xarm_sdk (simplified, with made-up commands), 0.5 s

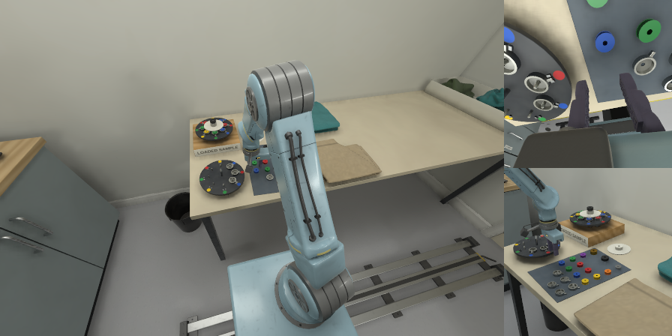R 527 53 72, 1 0 -100, -10 -100 -1, 35. Camera 17 167 639, 65 -15 -74, -23 -97 0
arm.set_servo_cartesian([526.9, 52.5, 71.7, -179.7, -0.6, -5.6])
arm.set_gripper_position(413)

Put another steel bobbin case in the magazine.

arm.set_servo_cartesian([496.8, -10.0, 43.6, -180.0, -0.6, -1.7])
